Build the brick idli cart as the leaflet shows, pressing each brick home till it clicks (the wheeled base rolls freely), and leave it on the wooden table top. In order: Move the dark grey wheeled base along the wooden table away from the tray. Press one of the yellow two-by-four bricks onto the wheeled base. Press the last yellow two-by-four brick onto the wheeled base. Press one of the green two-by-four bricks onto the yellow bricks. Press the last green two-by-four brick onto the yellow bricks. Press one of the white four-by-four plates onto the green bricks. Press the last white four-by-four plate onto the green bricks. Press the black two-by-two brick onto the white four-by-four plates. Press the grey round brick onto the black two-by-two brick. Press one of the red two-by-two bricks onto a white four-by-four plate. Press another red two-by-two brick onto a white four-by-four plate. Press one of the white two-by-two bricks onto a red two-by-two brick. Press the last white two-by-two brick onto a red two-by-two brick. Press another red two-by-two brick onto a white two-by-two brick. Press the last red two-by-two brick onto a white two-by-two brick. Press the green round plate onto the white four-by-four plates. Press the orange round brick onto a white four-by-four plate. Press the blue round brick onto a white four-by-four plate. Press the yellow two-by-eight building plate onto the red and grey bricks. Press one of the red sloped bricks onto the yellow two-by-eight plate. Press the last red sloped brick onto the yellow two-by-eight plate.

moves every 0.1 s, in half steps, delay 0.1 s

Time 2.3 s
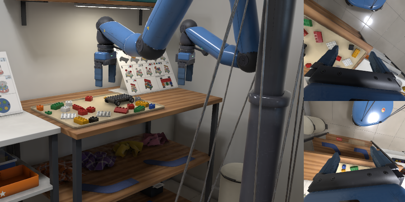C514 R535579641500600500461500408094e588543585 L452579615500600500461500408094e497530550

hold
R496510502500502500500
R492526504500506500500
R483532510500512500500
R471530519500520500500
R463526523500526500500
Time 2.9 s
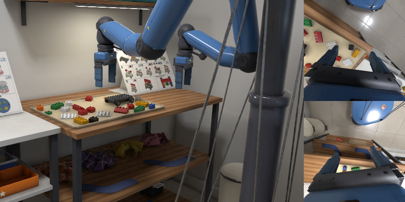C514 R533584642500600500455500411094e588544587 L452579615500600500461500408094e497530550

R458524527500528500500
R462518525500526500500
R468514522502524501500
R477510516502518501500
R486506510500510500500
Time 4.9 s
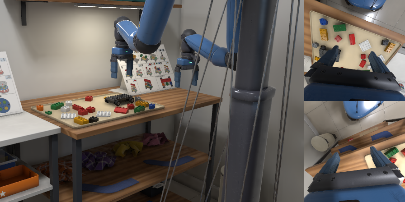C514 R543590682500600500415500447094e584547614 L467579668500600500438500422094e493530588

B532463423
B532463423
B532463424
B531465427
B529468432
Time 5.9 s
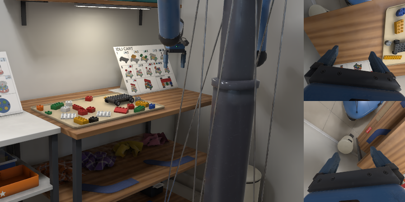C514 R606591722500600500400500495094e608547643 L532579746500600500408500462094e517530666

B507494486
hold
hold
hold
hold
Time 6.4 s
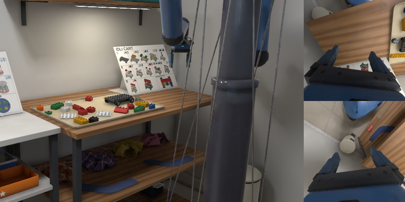C514 R610590724500600500400500499094e611547645 L537579750500600500406500465094e521530673

hold
hold
E505500
E523498
E550496
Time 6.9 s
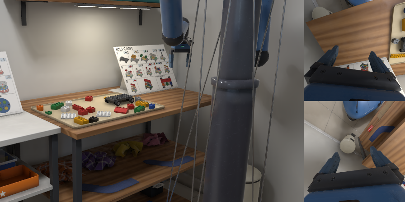C514 R610590724500600500400500499094e611547645 L537579750500600500406500465094e521530673

E582493
E611490
E635488
E650487
E655487
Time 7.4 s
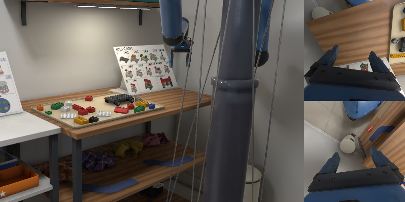C514 R610590724500600500400500498094e611547645 L537579750500600500406500465094e521530673

E651487
E637488
E615490
E585493
E551496
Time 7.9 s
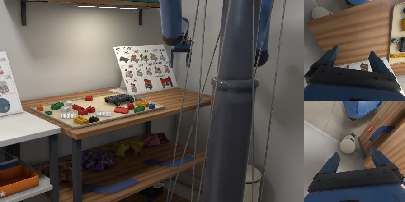C514 R610590724500600500400500499094e611547645 L537579750500600500406500465094e521530673

hold
hold
hold
hold
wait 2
L490500495500504500500
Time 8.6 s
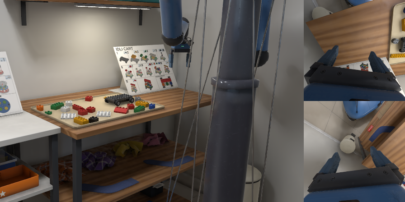C514 R610590724500600500400500499094e611547645 L537579750500600500406500465094e521530673

L479500489500510500500
L459500477500516500500
L440502468500524500486
L419506459500532500500
L404514452500540500500
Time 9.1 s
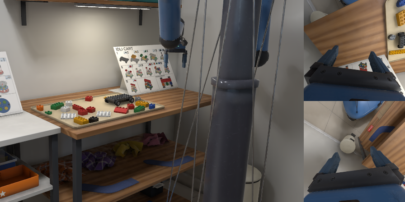C514 R610590724500600500400500498094e611547645 L529579746500600500403500477094e517534668

L391528446498544501500
L383542443498546501500
L382560441500548500500
L382572441501550502500
L382578441501550502500
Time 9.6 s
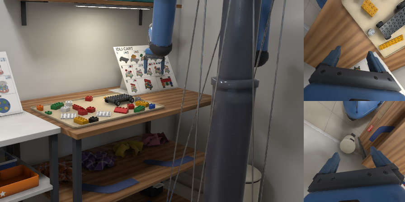C514 R610590724500600500400500499094e611547645 L499588731501600500402501518080e507542653

L382578441501548502500
L391568446499544503500
L404554452499540503500
L423538462501532502500
L442524471501524502500
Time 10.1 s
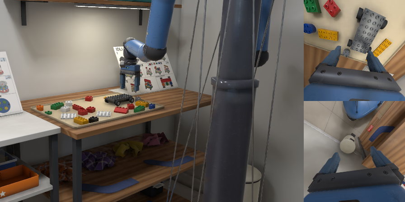C514 R610590724500600500400500499094e611547645 L469607716500600500418500558080e500544643

L463512482500516500500
L479504491500510500500
L490500497
L497500499
hold
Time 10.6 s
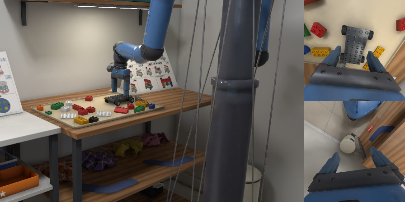C514 R610590724500600500400500499094e611547645 L459611711501600500427500569080e498544642

hold
hold
L499512498
L497524497499500503500
L497528497
L499528498
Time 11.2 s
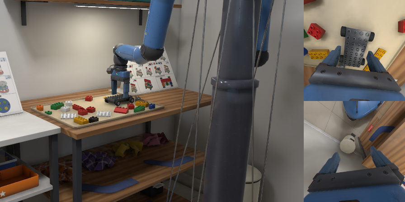C514 R610590724500600500400500499094e611547645 L459614711499600500427500568080e498544642

L499520498
L500510500500498500460
L498504501500498500460
L500502500500500500460
L499500498500500500460
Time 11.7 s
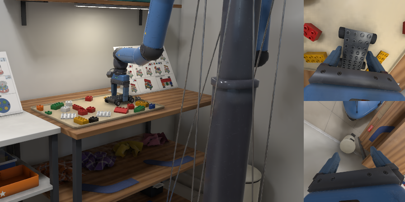C514 R610590724500600500400500499094e611547645 L458618711499600499427500568069e497544643

L500498500500500500460
L502498499500500500490
L502498499500500500490
L500488500500500500490
L500476500
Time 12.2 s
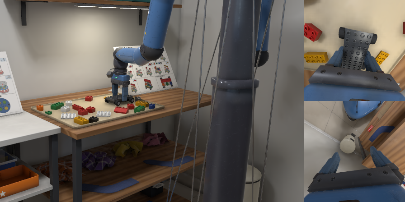C514 R610590724500600500400500498094e611547645 L459618711499600499427500568063e498544643

L500468500
L504462499
L516460502
L534466506
L557476508500502500500
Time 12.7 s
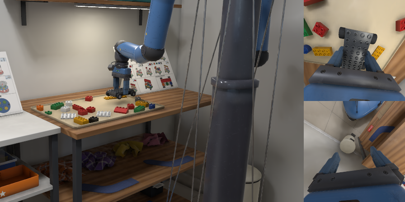C514 R610590724500600500400500499094e611547645 L461609711499600500427500568063e499544641

L575486511
L596494516
L612502518499502498500
L622508521
L626514520501502497500
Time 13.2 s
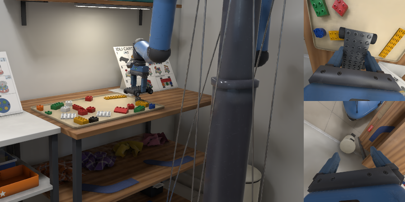C514 R610590724500600500400500499094e611547645 L486607715499600499428500569063e505546638

L628518519502502499500
L626524520500502500500
L612530518499502498500
L594534515
L572532513501502497500
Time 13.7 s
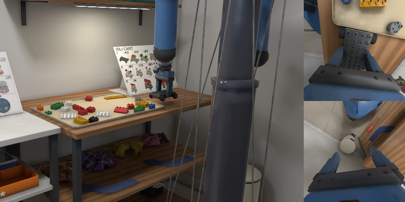C514 R610590724500600500400500498094e611547645 L518613720499600499429500570063e511545641

L550528508
L530522505
L514514503
L504506500
L502502499
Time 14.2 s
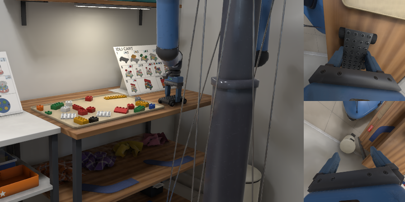C514 R610590724500600500400500498094e611547645 L528619722500600500429500571063e515544645

hold
hold
hold
L500500500500500500514
hold
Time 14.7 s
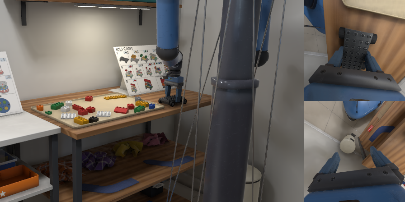C514 R610590724500600500400500499094e611547645 L529619722499600500430500571063e515544645

hold
hold
hold
L500500500
hold
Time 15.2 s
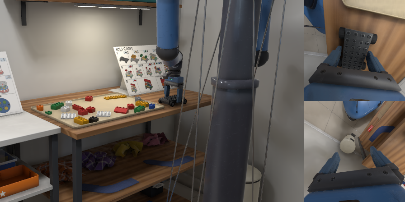C514 R610590724500600500400500499094e611547645 L529620722499600499430500571077e515544645

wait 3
L500496500
L500488500
L499480498
L499476498
L497474499500498500500
L489474494500492500500
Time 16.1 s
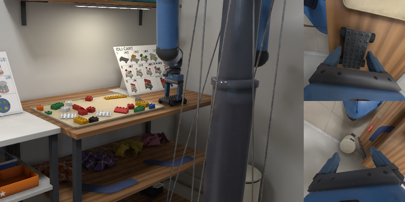C514 R610590724500600500400500498094e611547645 L529616722499600500430500571077e514544644

L477476485500482500503
L457484474500470500500
L442492462500458500500
L425498450500444500500
L413500442500434500500
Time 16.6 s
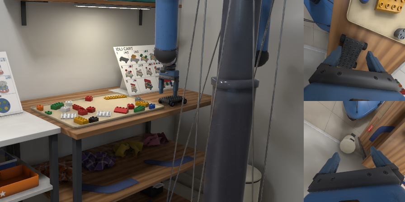C514 R610590724500600500400500498094e611547645 L520611716500600500416500554079e512546637

L405500432500428500500
L403500428500426500500
L402500425499424503500
L404500424499422503500
L407502421501422502500
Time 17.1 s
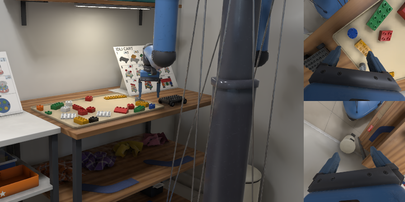C514 R610590724500600500400500499094e611547645 L494610698500600500401500489080e510548620

L408502418501424502500
L409504415498424501500
L411504415498422501500
L412504412499422503500
L415504409499424503500
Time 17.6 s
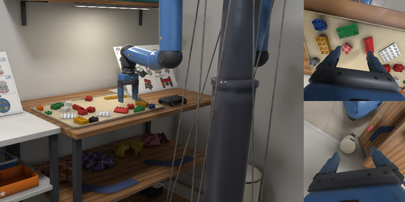C514 R610590724500600500400500499094e611547645 L469611675501600500434501425080e517547612

L419504407498424501500
L420504405498422501500
L422504404499422503500
L423502401499424503500
L426502398498424501500
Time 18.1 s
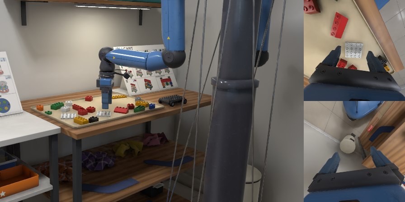C514 R610590724500600500400500499094e611547645 L447612650500600501502501400080e519547616

L429502401498426501500
L439504410498434501500
L450504423498444501500
L462504442498458501500
L471504460498470501500
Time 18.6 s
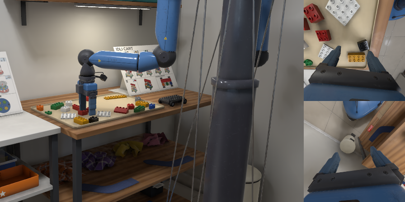C514 R610590724500600500400500499094e611547645 L430613625500600501562500422080e510548621

L484504476498482501500
L491502488498492501500
L497502497
hold
hold
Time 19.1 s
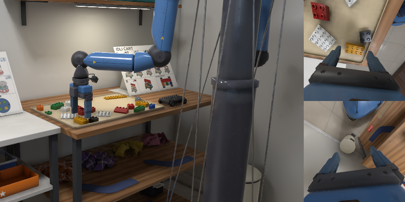C514 R610590724500600500400500499094e611547645 L426614619500600500574500433080e505547620

hold
hold
L500508500
L501516497
L501522497
L500522500
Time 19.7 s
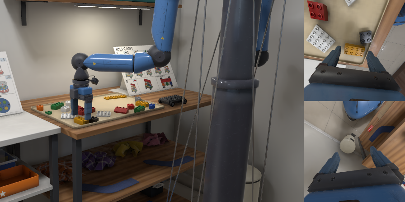C514 R610590724500600500400500498094e611547645 L426616618500600500574500433080e505547620

L500514500
L498506501501500502460
L500502500500500500460
L502502499500500500460
hold
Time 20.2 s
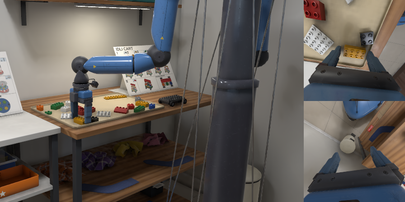C514 R610590724500600500400500499094e611547645 L426619618500600500574500433080e505547620

L500500500500500500460
L500498500500500500460
L500498500500500500490
L500490500500500500490
L500478500500500500490
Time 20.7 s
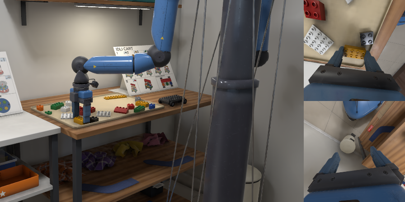C514 R610590724500600500400500499094e611547645 L426619618500600500574500433062e505547620

L500468500
L501462502
L507462512500504500500
L514466525500510500500
L525474542500516500500
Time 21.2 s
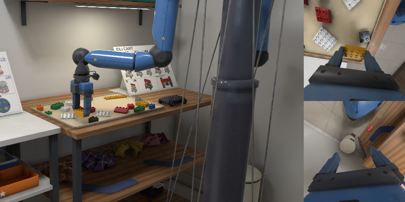C514 R610590724500600500400500499094e611547645 L427610620499600500572500431062e507547621

L536484559500522500500
L547492576501528497500
L555498590502532499500
L562500598500536500500
L567500600500538500500
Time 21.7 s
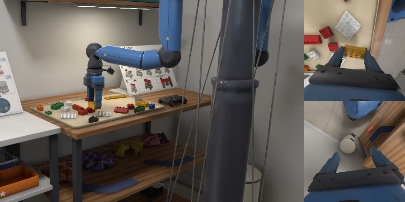C514 R610590724500600500400500499094e611547645 L439607640499600499553500415062e515547619

L572500601502540499500
L574502600504540499500
L577502597502538499500
L578500596502540499500
L580500595501540497500
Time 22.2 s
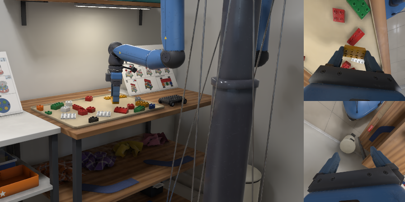C514 R610590724500600500400500498094e611547645 L459607667499600499518499402062e519547613

L582502595501538497500
L585502591501538497500
L588502588502540499500
L591502585502540499500
L593500584501540497500
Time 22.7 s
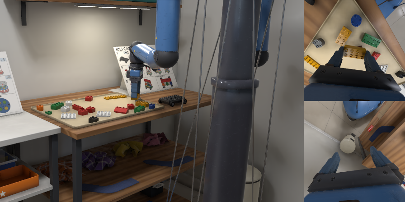C514 R610590724500600500400500498094e611547645 L483608691499600500481499402062e512547616

L595500583501538497500
L596500581501538497500
L597500578499540498500
L596500574500538500500
L588502565502534499500
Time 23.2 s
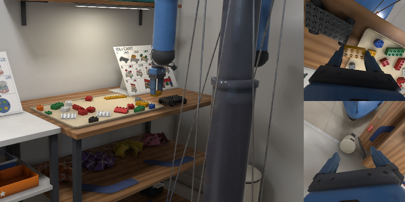C514 R610590724500600500400500499094e611547645 L511608714499600499444499417062e510546635

L574504553501528497500
L557504540501522497500
L539504528502516499500
L523504515
L511502506500504500500
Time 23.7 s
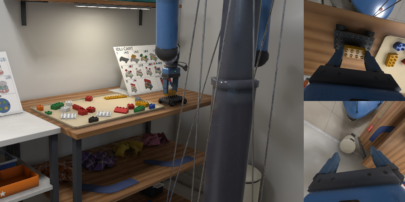C514 R610590724500600500400500498094e611547645 L525609724499600500430500429062e513544644

hold
L501500502
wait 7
L497498499
hold
hold
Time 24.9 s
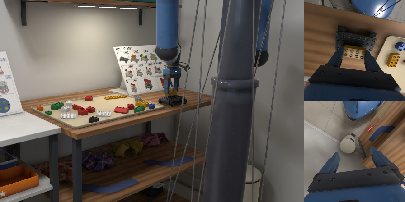C514 R610590724500600500400500499094e611547645 L526609724500600500429500430062e514544645

hold
L500504500
L498508501
L498508501
L500506500
L500506500
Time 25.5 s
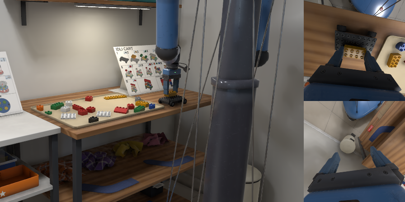C514 R610590724500600500400500499094e611547645 L525611724500600500429500430062e514544646

L500506500
L501504497
hold
L502504495
hold
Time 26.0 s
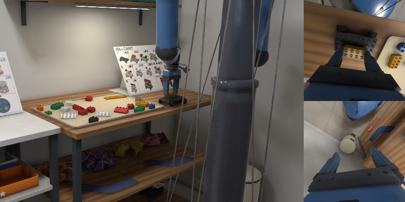C514 R610590724500600500400500498094e611547645 L526612724500600501429500430062e514544645

L501506497
L499510498
L497516499
L497524499
L497530497
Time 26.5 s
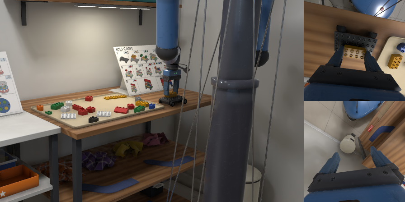C514 R610590723500600500400500499094e611546645 L526612724500600501429500430062e514544646

L496538495
hold
hold
hold
L493536494
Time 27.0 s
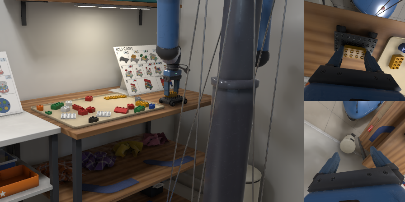C514 R610590723500600500400500499094e611546645 L526612725500600502429501430063e514544646

L493526494
L493506494
L493494494
L497488497
L502486499
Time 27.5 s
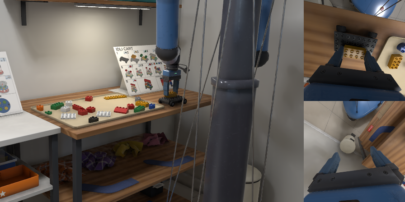C514 R610590724500600500400500498094e611547645 L525612724500600500429500430062e514544645

hold
hold
hold
hold
hold
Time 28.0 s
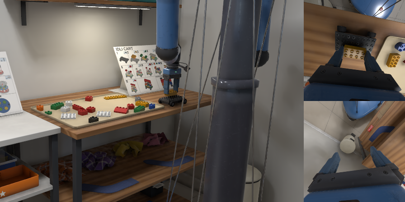C514 R610590723500600500400500499094e611547645 L526610724499600500429500430062e514544645

hold
L500504500
L501506502
L501506502
L500506500
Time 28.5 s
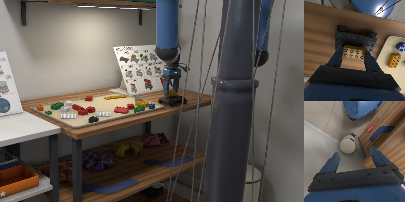C514 R610590724500600500400500498094e611547645 L526611725500600500429500430062e514544646

L500506500
L500506500
L502504499
hold
L502504495
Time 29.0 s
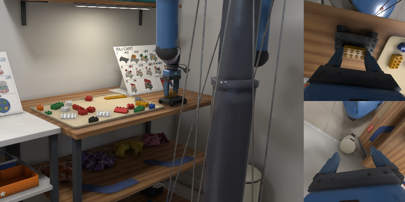C514 R610590724500600500400500499094e611547645 L526612725500600500429500430062e514544646

L502502495
L501504497
L500508500
L497514499
L497522499
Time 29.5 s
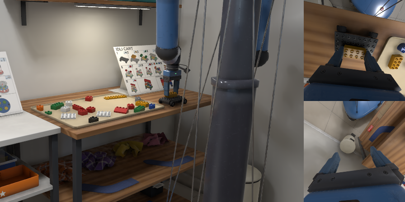C514 R610590724500600500400500499094e611547645 L526612725500600500429500430062e514544646

L497528499
L497532497
L494530496
L494530496
hold
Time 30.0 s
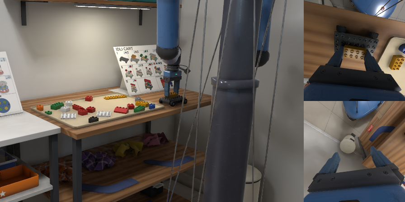C514 R610590723500600500400500499094e611546645 L527613725500600501429500430062e514543647

hold
hold
hold
hold
L494516496
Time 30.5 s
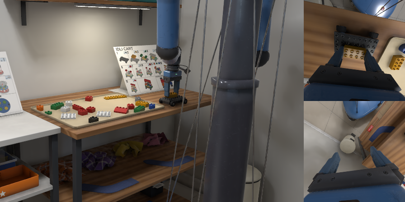C514 R610590723500600500400500499094e611547645 L527613725500600501429500430062e514544647

L494502496497500499510
L497500497497500499509
hold
hold
hold
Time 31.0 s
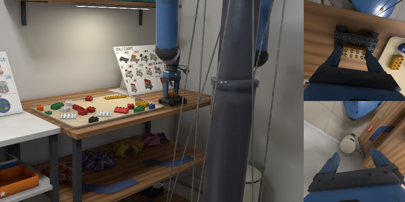C514 R610590724500600500400500498094e611547645 L526613725500600500429500430071e514544646

hold
L500496500
L498488501
L498480501500498500500
L497474499500494500500
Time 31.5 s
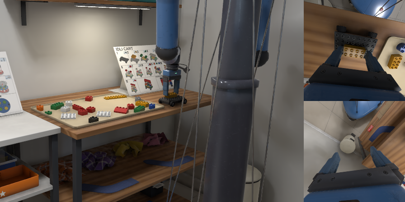C514 R610590724500600500400500499094e611547645 L526611724500600500429500429071e514544646

L493474492500488500500
L480476486501474502500
L468480478500456500500
L455490468500438500500
L444502462500424500500
